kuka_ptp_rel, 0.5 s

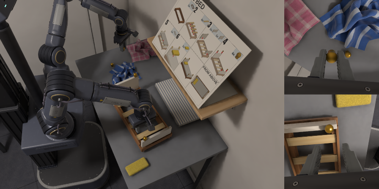R joints -17 20 -26 98 -13 62 71, 446 -286 952, 0 0 -100, -95 -31 0, 38. L joints 49 34 56 101 -52 70 -16, 449 302 897, 0 0 -100, -68 -74 0, 19. Torso joints 461. Base. Camera 320 -866 2019, 12 58 -81, 98 -20 1

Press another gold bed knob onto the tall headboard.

R: PTP_REL {A1 0.03, A2 0.03, A3 0.00, A4 0.02, A5 0.01, A6 -0.06, A7 -0.02}
L: PTP_REL {A1 -6.44, A2 -5.15, A3 6.80, A4 4.99, A5 5.63, A6 4.18, A7 2.20}
L: GRIP(0.0)
